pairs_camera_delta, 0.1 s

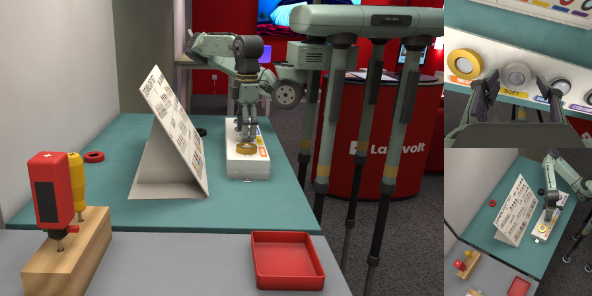R 68 -56 1113, -3 94 34, -28 -33 90, 72. Base. Camera 413, 3 -94 -34

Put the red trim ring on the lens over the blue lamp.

position x=-17 y=-22 z=+14 | base forward=+0 left=+0 turn_left=+0.0
